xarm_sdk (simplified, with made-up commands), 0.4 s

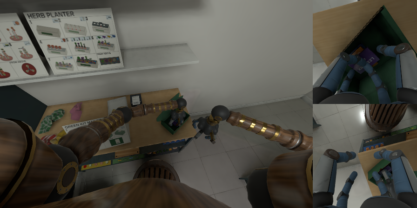R 407 -302 211, 0 0 -100, 71 71 0, 80, tips 0 -50 179, 50 0 179, 0 50 179, -50 0 179. L 567 -142 51, 0 0 -100, -75 66 0, 104, tips 0 61 179, 8 0 164, 0 -63 179, -7 0 163. Base. Head 5 55. Camera 109 2 966, 57 5 -82, 9 -100 0
right.set_servo_cartesian([407.4, -302.0, 211.2, 179.7, -0.1, 135.0])
right.set_gripper_position(348)
right.move_thumb(0.0, -49.9, 179.0)
right.move_index(49.9, 0.1, 179.1)
right.move_middle(-0.1, 49.6, 178.7)
right.move_ring(-49.7, -0.1, 178.9)
left.set_servo_cartesian([567.4, -141.9, 51.0, 180.0, -0.2, -131.3])
left.set_gripper_position(451)
left.move_thumb(0.0, 60.8, 178.7)
left.move_index(7.9, 0.3, 163.6)
left.move_middle(0.1, -62.5, 178.9)
left.move_ring(-7.3, -0.2, 163.4)
base.move(0.0, 0.0, 0.0)
head.move(4.9, 55.0)

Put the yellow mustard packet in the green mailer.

right.set_servo_cartesian([407.3, -301.9, 211.3, 179.7, -0.1, 135.0])
right.set_gripper_position(346)
right.move_thumb(0.0, -49.9, 178.4)
right.move_index(50.0, 0.1, 179.1)
right.move_middle(-0.1, 49.7, 178.7)
right.move_ring(-49.8, -0.2, 178.8)
left.set_servo_cartesian([564.3, -140.4, 73.1, 180.0, -0.2, -131.3])
left.set_gripper_position(458)
left.move_thumb(0.0, 61.8, 178.8)
left.move_index(2.9, 0.3, 159.8)
left.move_middle(0.1, -63.2, 179.6)
left.move_ring(-2.3, -0.2, 159.6)
base.move(0.0, 0.1, 0.0)
